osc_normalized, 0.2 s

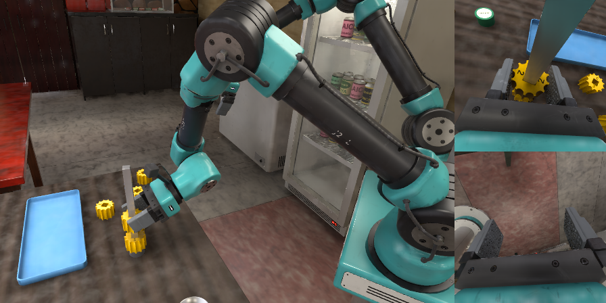R 661 -80 255, 37 10 -93, 80 -55 26, 94. L 607 386 114, 51 77 -40, 83 -55 0, 49. Camera 156 800 602, 40 -79 -46, -88 -48 5

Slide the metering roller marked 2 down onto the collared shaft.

[0.000, 0.000, 0.000, 0.000, 0.000, 0.000, -1.00, -0.004, 0.003, -0.128, 0.000, 0.000, 0.000, 0.00]
